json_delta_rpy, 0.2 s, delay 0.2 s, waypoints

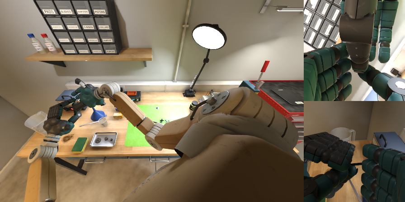R 698 -63 294, 73 53 -44, 60 -80 4, 24, tips 0 -25 179, 43 25 183, 14 25 183, -14 24 183, -43 24 183. L 711 -24 286, 61 -75 25, -24 -48 -84, 10, tips 0 20 180, 43 -16 184, 14 -16 184, -14 -16 184, -43 -16 184. Camera 78 -59 731, 49 -51 -70, -72 -70 0

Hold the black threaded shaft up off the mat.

{"right": {"position": {"x": -0.5, "y": 0.1, "z": 0.9}, "grip": 0.06, "thumb": {"thumb_x": 0.0, "thumb_y": 13.0, "thumb_z": -5.0}, "index": {"index_x": 0.0, "index_y": -6.4, "index_z": -2.0}, "middle": {"middle_x": 0.0, "middle_y": -6.5, "middle_z": -2.0}, "ring": {"ring_x": 0.0, "ring_y": -6.4, "ring_z": -2.0}, "little": {"little_x": 0.0, "little_y": -6.4, "little_z": -2.0}}, "left": {"position": {"x": -0.3, "y": -0.8, "z": -0.1}, "rotation": {"roll": 0.3, "pitch": 0.5, "yaw": -0.7}, "grip": 0.02, "thumb": {"thumb_x": 0.0, "thumb_y": 0.4, "thumb_z": 0.1}, "index": {"index_x": 0.0, "index_y": 7.8, "index_z": 0.0}, "middle": {"middle_x": 0.0, "middle_y": 7.8, "middle_z": 0.0}, "ring": {"ring_x": 0.0, "ring_y": 7.8, "ring_z": 0.0}, "little": {"little_x": 0.0, "little_y": 7.8, "little_z": 0.0}}}
